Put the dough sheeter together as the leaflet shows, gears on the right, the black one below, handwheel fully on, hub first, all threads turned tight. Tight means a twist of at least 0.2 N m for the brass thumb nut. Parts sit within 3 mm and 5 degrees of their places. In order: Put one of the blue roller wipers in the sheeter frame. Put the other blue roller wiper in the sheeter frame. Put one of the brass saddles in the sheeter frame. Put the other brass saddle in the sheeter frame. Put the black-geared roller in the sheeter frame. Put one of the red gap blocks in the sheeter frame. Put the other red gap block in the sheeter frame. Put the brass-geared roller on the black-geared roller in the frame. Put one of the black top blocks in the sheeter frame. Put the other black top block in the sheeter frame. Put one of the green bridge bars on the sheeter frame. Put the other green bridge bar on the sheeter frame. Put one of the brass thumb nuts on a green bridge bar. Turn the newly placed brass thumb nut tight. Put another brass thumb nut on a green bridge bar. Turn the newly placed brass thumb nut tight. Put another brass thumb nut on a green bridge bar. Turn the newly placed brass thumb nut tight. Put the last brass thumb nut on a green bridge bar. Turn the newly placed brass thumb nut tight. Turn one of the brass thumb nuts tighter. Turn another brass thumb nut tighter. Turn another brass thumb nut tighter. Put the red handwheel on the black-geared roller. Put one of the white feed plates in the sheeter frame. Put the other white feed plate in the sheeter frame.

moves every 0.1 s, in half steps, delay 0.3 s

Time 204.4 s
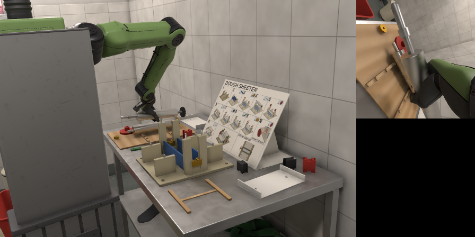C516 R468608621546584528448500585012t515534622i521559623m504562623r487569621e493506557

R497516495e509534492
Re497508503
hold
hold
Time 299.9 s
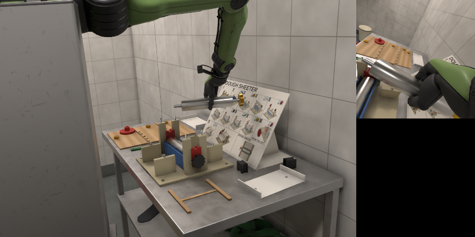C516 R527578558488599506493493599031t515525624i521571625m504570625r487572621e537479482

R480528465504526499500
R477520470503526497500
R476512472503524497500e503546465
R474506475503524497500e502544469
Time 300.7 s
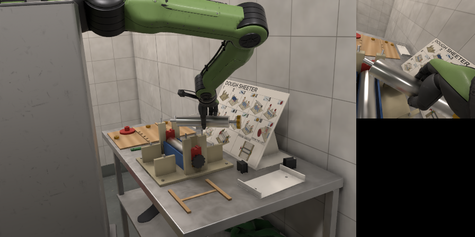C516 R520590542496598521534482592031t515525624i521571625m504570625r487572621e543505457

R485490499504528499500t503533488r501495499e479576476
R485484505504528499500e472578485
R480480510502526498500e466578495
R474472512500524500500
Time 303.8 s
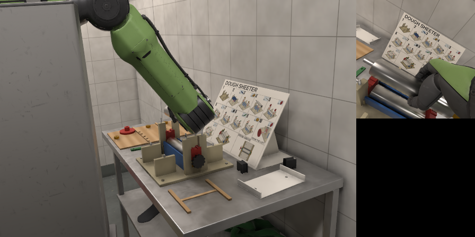C516 R498584542495599511590500543031t515524624i521570625m504570625r487570622e508556461

hold
hold
R496496501
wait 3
R496500501
R496512501e499518504
R498528500e499536506
R498540502e499544504
R497548503e498544500
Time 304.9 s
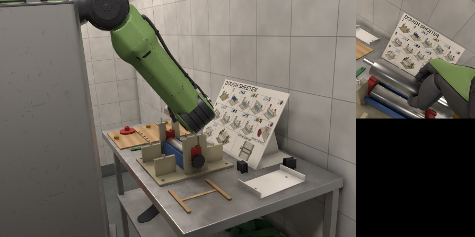C516 R498584542495599511590500543031t515524624i521570625m504570625r487570622e508557461

R496548501e498546498
R498544500e498544500
R498538500t502532488m501490497r501495499e499542504
R496536501e499542504
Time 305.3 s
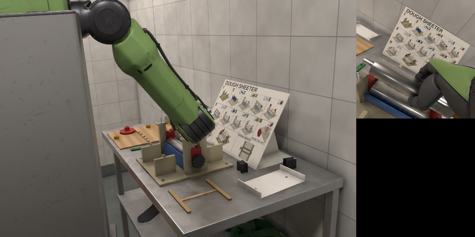C516 R498595542494599511590501543031t515524624i521570625m504570625r487570622e508568460

R496528501e500542508
R496514501e499528506
hold
hold
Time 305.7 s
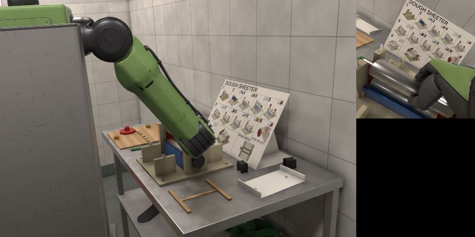C516 R498603542495599511590500543031t515524624i521570625m505570625r487570622e508575460

hold
hold
Rt502531490i500480494m500491497
R498502502t500515497i500490498m500495499r500497499
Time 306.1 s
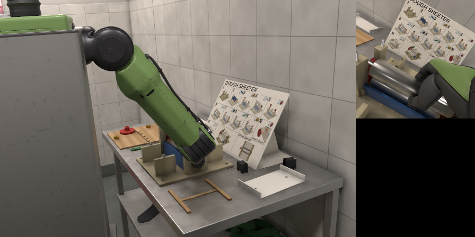C516 R497605542495599511590500543031t515524624i521570625m505570625r487570622e508579461

Rt500499500i499500500m500500501r500501500
Rt500499500i499502500m500502500r500502500
Rt500498500i500503500m500503500r500503500
Rt500497499i500503499m500504499r500504500
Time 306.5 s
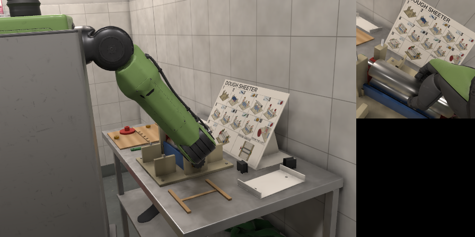C516 R498606542495599511590500543032t515523624i522570625m505570625r487570622e508579461

R498500500t500491500i500508500m500508500r500508500
Rt500493500i500508500r500506500
Ri500505500m500504500
R500502502t500499500i500499500
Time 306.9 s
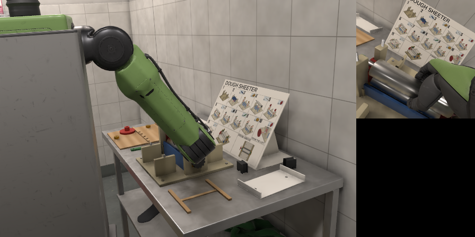C516 R497605542495599511590500543040t515520624i521575625m505574625r487575622e508579461

Ri500498500m499500500
hold
hold
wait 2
R500502502
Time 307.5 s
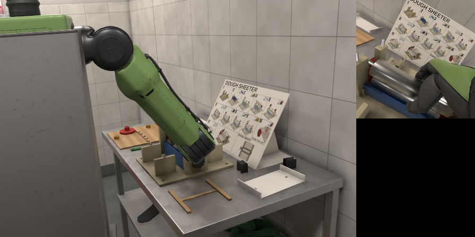C516 R497605542495599511590500543051t515514624i521579625m504580625r487580622e508579461

R503502503
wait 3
R498498502
R498486502e498484500
R500470502e500466500
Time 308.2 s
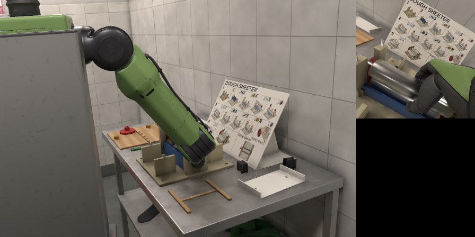C516 R498605542495599511590500543051t515514624i521579625m504580625r487580622e508579461

R500458502e500456500
R500450500e501456504
R500448502e501456506
R500452502e501456504
